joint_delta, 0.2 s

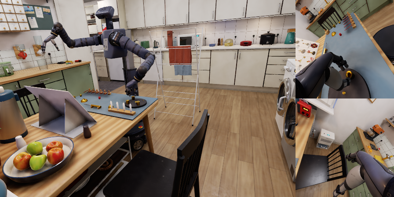R joints 85 19 -57 90 49 -103 55, 607 -59 1187, 0 0 -100, 100 0 0, 96, tips 15 -12 123, 21 106 124, 4 106 125, -13 107 122, -28 104 102. L joints -51 36 55 90 96 -82 -93, 154 566 820, 0 0 -100, -70 71 0, 29, tips 13 -24 124, 24 -69 126, 6 -67 125, -10 -42 57, -22 -41 51. Torso joints 740. Base. Camera 720 1752 1270, -48 -80 -35, -84 53 -7

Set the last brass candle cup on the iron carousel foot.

L502480508599474521617507t502503501i499497500m500493500r500503504l501503504 B500500500
